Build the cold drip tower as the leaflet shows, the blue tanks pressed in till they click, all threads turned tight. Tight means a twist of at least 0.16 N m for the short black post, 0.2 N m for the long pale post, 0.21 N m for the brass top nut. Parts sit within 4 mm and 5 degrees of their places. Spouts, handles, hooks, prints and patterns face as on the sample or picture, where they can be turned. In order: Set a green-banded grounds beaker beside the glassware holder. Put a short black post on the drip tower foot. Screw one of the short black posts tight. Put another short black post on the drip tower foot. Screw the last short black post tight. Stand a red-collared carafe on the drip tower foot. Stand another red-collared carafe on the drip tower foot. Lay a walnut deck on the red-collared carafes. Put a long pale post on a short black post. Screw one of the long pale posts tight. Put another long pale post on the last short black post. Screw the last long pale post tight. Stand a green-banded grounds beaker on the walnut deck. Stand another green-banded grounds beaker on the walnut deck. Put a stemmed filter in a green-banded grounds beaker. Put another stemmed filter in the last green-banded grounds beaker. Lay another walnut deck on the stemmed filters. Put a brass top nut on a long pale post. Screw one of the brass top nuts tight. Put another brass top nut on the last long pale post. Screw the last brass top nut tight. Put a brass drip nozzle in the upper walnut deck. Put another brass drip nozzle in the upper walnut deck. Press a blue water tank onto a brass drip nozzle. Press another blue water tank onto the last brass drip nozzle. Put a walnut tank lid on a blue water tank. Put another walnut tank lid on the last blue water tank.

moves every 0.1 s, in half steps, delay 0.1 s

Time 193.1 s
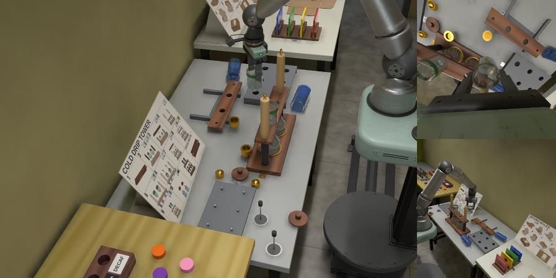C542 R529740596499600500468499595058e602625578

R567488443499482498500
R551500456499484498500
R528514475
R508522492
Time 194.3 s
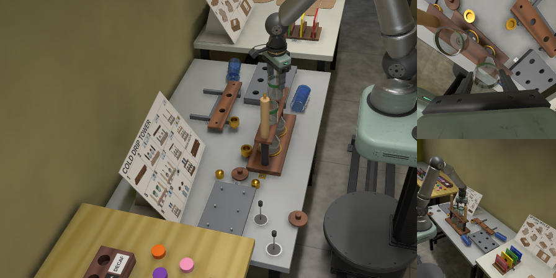C542 R542744585500600500456500590058e606623575

R500520500
R500518500
R500516500
R500516500
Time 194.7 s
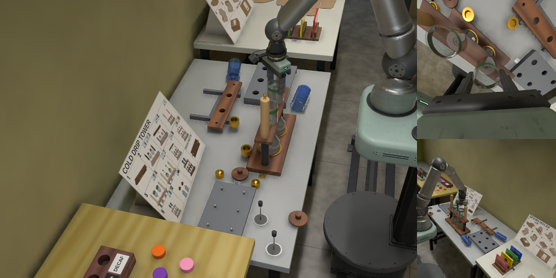C542 R542749585500600500456500590058e603624576

R500516500
R500514500e492506512
hold
R500504500
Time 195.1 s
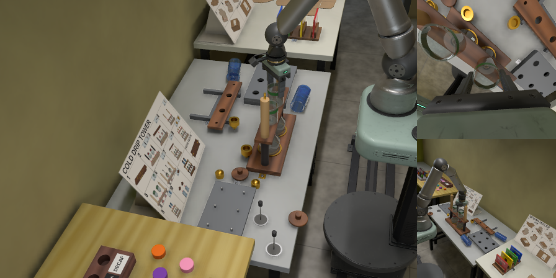C542 R542751585500600500456500590058e602625578

hold
hold
R500504500500500500516
hold
hold
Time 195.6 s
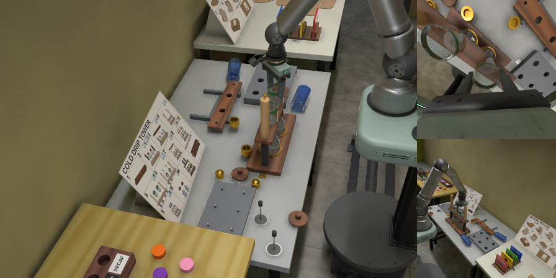C542 R542752585500600500456500590073e602625578

hold
hold
hold
R500486500
R501470497
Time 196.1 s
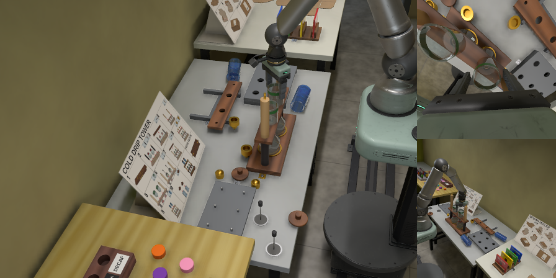C542 R542752585501600500456500590074e603625577

R502448484501506502500
R505434465500510500500
R509442435500514500500
R511464408500516500500
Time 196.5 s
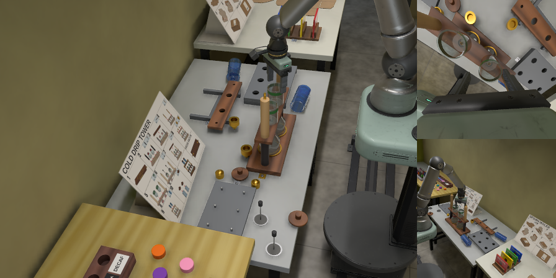C542 R543740579500600500460500592074e612620570

R513490394500514500500
R514508392499512498462
R512518392499512498500
R508522392498512501500
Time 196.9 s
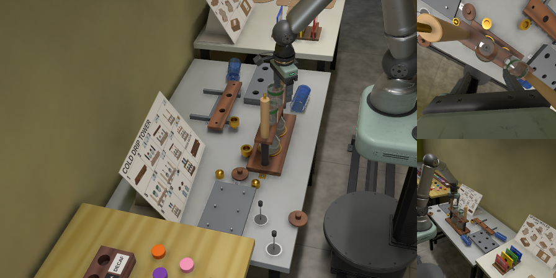C542 R546738556500600501471500596053e613620563

R499524392498512501500
R490524391500510500500
R480524393500512500500
R473524396498512501500
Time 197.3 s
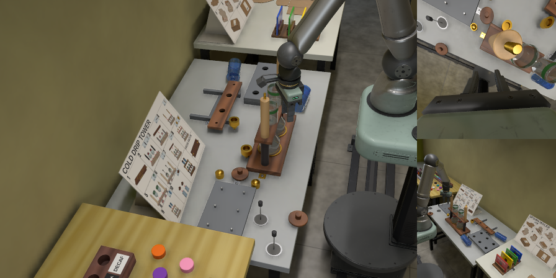C542 R545744532500600501479499598036e603623558

R464524400498512501500
R455524402498512501500
R448524405500512500500
R442526410500510500500
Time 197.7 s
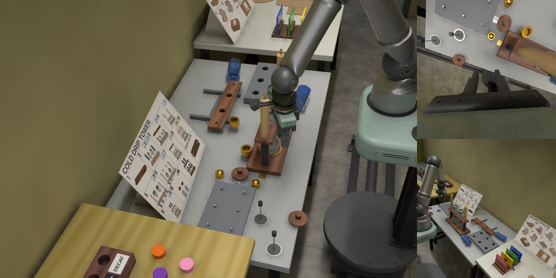C542 R537749509500600500488500599036e588631549

R441532414498512501500
R445542417498512501500
R450558424500512500500
R455570437500514500500
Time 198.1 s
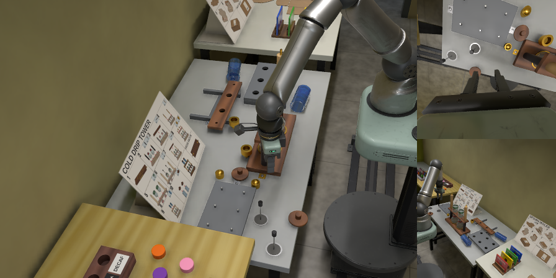C542 R524757490501600500497500600036e574644536

R471574458499512503500
R484572478499510503500
R492554492
R498536501
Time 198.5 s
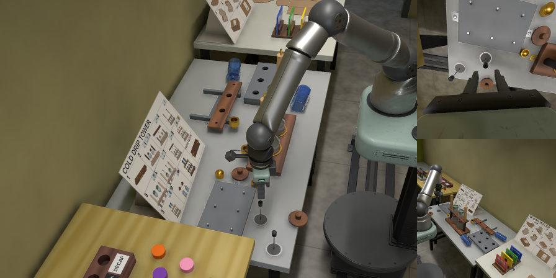C542 R518773482500600501506499600036e567655529

R501516502
hold
hold
hold
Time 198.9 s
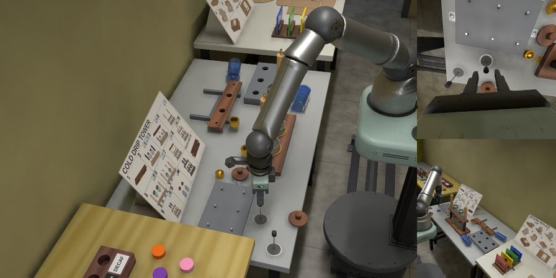C542 R518776482500600500506500600036e566656528

R502508499
R502518499
R500530500
R500534500e484522498
R499528498
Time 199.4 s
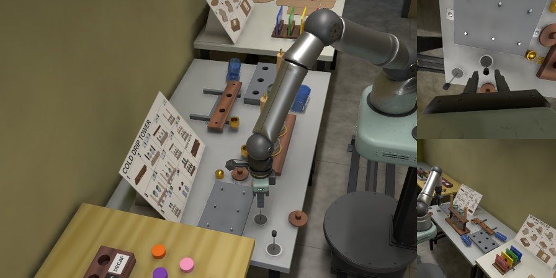C542 R518781482500600500506500600036e564660527

R500518500
R500510500
hold
hold
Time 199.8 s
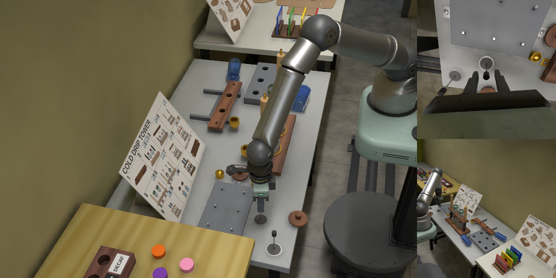C542 R518785482500600500506500600036e563661527

R500498500500500500464
hold
hold
hold
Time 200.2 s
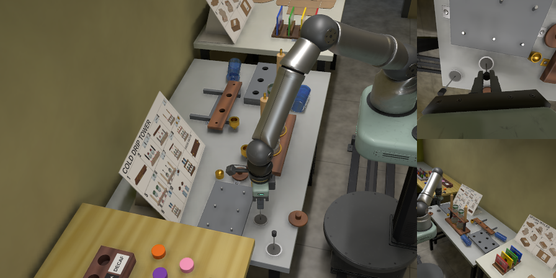C542 R518784482500600500506500600013e563661527

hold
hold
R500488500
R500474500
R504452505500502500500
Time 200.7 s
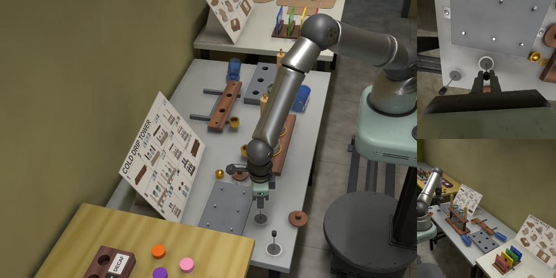C542 R518782482500600500506500600013e564660528

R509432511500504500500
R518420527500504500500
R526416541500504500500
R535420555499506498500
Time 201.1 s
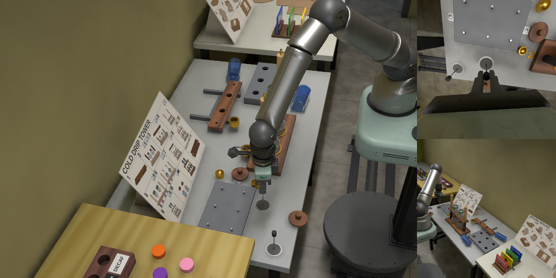C542 R522765488499600500509500600013e572647534

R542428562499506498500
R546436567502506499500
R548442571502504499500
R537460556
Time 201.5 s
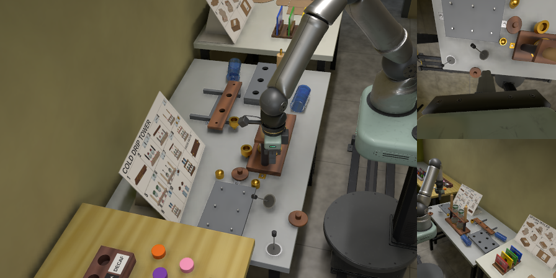C542 R532750502499600500513500599000e586632545

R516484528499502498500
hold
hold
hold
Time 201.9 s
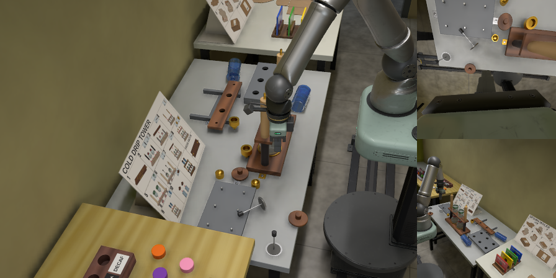C542 R534748506500600500514500599000e589630547

R500500500
R497502499500498500500
R491506493500496500500
R476516484499490498500
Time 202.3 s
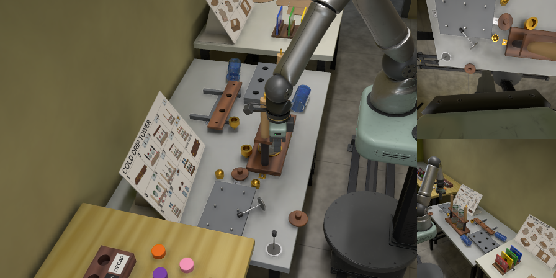C542 R533749505500600500513500599000e588631547

R458532473499482498500
R440546463501476497500
R430556454500472496500
R427562451500470496524
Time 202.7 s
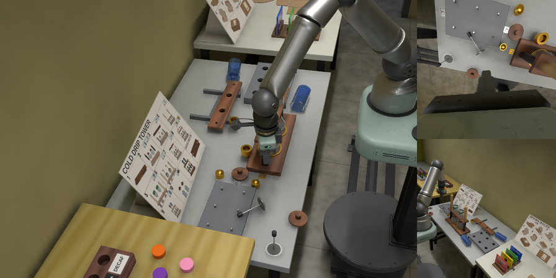C542 R521758497503600500495500600000e574643542

R426564454500468496500
R427566453501468497500
R432574458501468497500
R445576463501468497500
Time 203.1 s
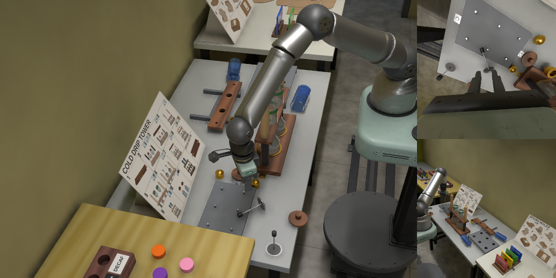C542 R505773487507600502471500596024e559664535

R463572475501472497500
R479562487501480497500
R491546495500490500500
R497528499
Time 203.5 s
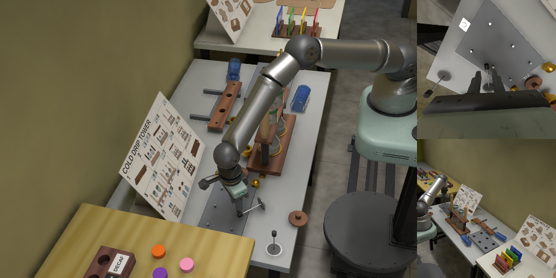C542 R500787484509600504457500590024e553679530

hold
R500502500
hold
hold
R500510500
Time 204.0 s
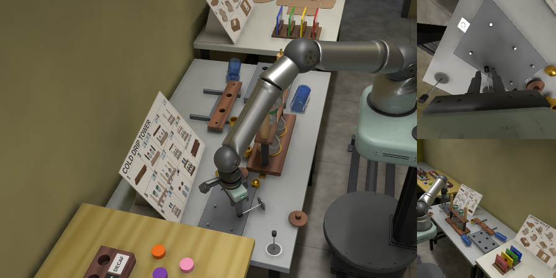C542 R500788484508600504457500590024e553680530

R500520500
R500532500
R500540500
R499534498
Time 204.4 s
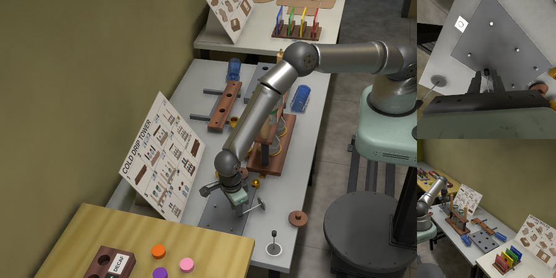C542 R500795484508600504457500590024e551684529

R500524500
R500518500
R500516500
hold
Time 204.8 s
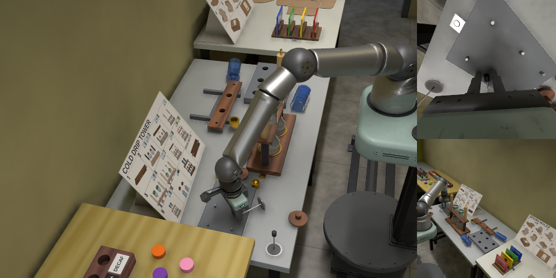C542 R500800484508600504457500590024e551687528

R500502500
R500500500500500500476
hold
hold
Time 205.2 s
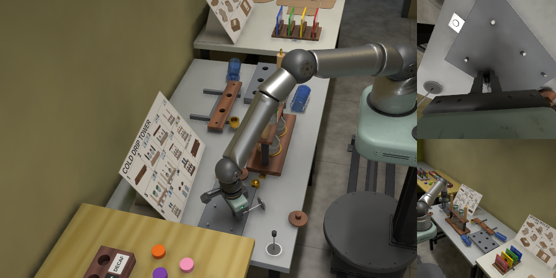C542 R500800484508600504457500590013e551688528

hold
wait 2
R498486501
R498472501499498503500
R496456511495490509500
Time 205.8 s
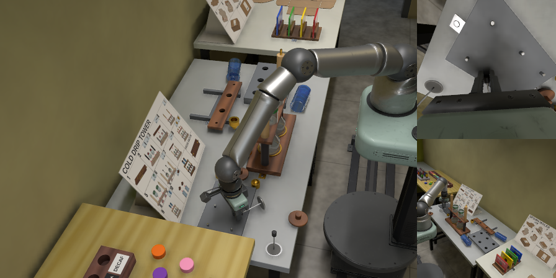C542 R499797484507600504456500590013e551685529

R491444525491482515500
R482436545488478518500
R479438557487476521500e515428574
R478440566485474520500
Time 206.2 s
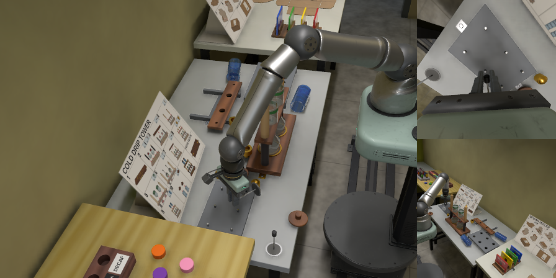C542 R496784493493600495442500582013e555669541

R476442571483474521500
R475446574483474521500
R476448576482474519500
R478448579481476517500
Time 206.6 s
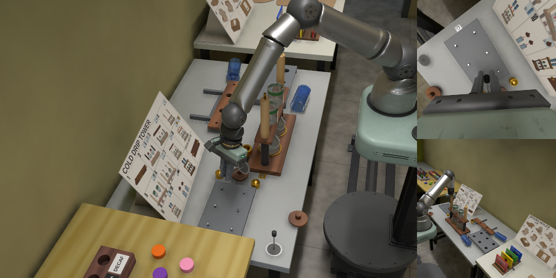C542 R491772509480596479427500568013e559658563

R478450581478474516500
R483450577478474514500
R488450577478474514500
R495448574476474515500
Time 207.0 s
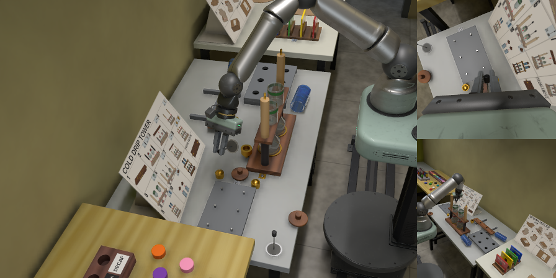C542 R487760526475588460415500553013e565660592

R503450573475474513500
R512450569476474510500
R520448566474474511500
R528446564473474509500e554572601
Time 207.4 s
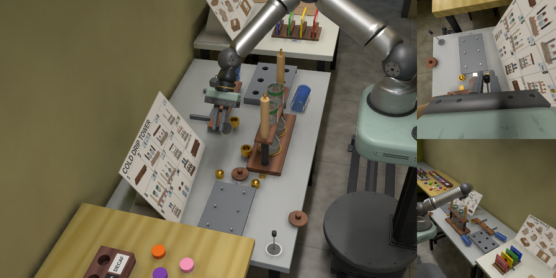C542 R490748541477576439406500535013e576672619

R533448562473474507500
R541448559474474505500
R550448555474474505500
R558448553473474503500
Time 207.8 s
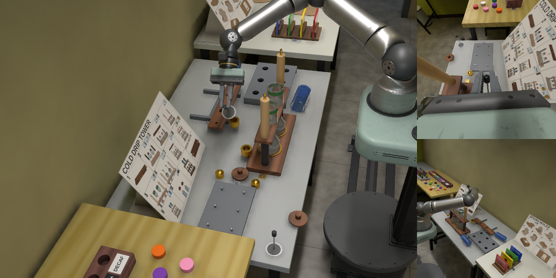C542 R499736555488561422401500516013e588686636

R563448551472474501500
R571448548472472501500
R576448546473472498500
R578450545472474497500
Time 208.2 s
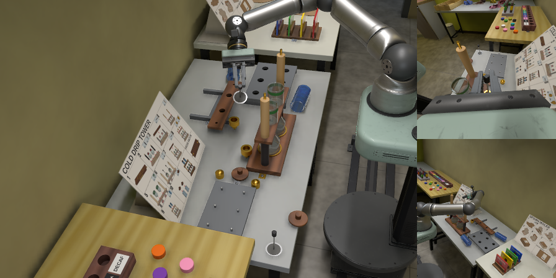C542 R514724566504544410400500496013e599695644

R578454545472474497500
R577458543473472494500
R575462542473472492500e521540513
R569472540475472491500e517542510
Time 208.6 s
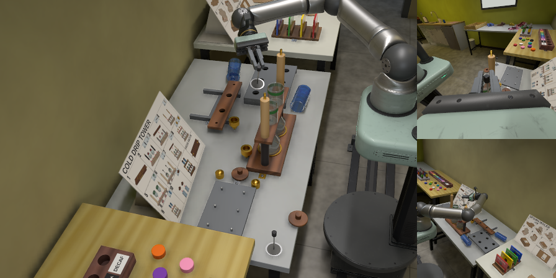C542 R531715576523524406403499476013e607703648

R562484537475472491500
R549502527476474491500
R535518520480478489500
R519528509490486491500
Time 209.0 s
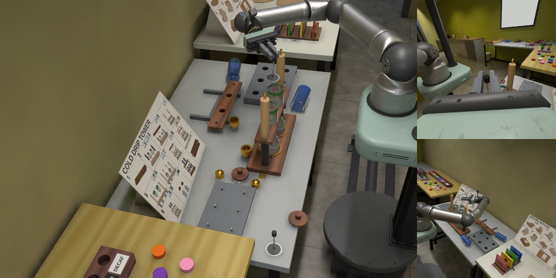C542 R542714583541505409409499459013e608712649

R504528500
R501516497
R499506498500500500500
hold
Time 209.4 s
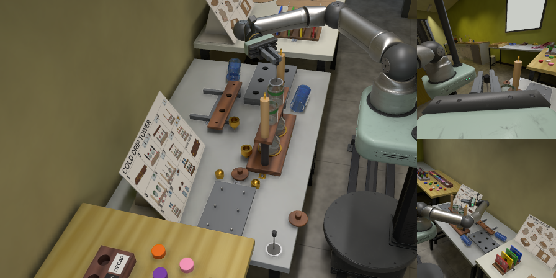C542 R543718584543503410410500457013e607715649

hold
R500508500
R502516499
R502518499
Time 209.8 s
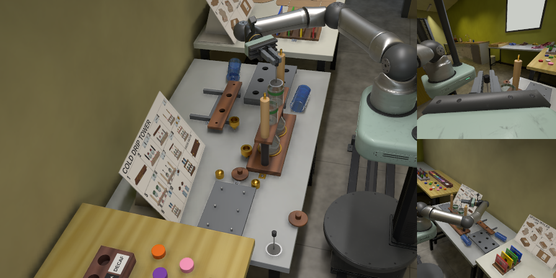C542 R543720583543503410410500457013e608716649

R500518500
R500524500
R500530500
R500536500
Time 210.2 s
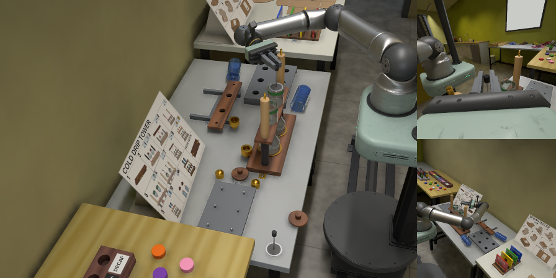C542 R543725583543503410410500457013e608718649

R500540500
R500542500
R500542500
R500536500
